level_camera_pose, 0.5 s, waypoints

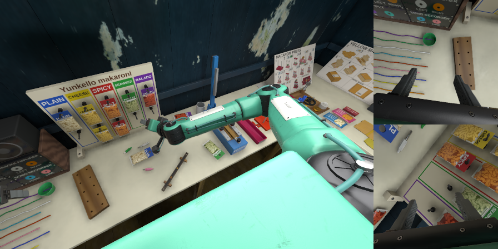R -167 569 466, -61 50 61, -73 -65 -20, 75. L -540 515 115, -15 94 31, 90 0 43, 73. Base. Camera 748, 1 78 63, 100 -1 0
R458642366439550561427435480075 L365629279485594531590500543073 B500500500

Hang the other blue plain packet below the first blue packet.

R455652360439573531433432529075
